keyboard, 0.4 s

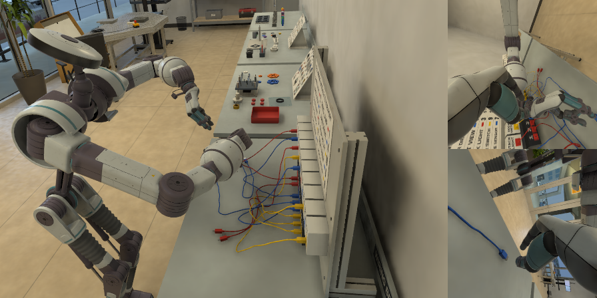R -97 906 1449, -1 77 64, -100 -7 7, 8, tips 21 38 153, 23 79 155, 8 54 93. L -110 691 1405, 62 77 -13, 13 6 99, 9, tips 22 -37 153, 23 -78 155, 8 -55 93. Base. Camera 1830, -3 50 86, 100 6 0

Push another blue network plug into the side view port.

R> f3
